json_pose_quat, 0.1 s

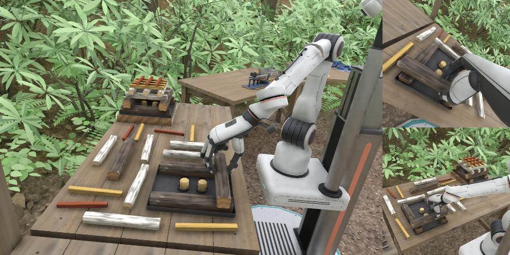R 397 262 82, -1 0 -100, 100 0 -1, 34, tips 22 39 176, 34 95 178, 9 95 177, -14 61 80, -31 59 72. Base. Camera 493 1058 600, 2 -91 -42, -100 -5 6
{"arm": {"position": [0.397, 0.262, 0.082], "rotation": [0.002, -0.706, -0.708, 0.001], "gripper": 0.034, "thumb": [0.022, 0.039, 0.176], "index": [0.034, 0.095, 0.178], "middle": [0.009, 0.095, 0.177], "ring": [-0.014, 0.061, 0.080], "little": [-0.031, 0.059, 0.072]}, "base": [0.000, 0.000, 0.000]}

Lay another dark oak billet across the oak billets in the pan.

{"arm": {"position": [0.397, 0.261, 0.081], "rotation": [0.002, -0.706, -0.708, 0.002], "gripper": 0.019, "thumb": [0.024, 0.060, 0.170], "index": [0.032, 0.084, 0.175], "middle": [0.009, 0.085, 0.174], "ring": [-0.014, 0.062, 0.079], "little": [-0.030, 0.059, 0.072]}}
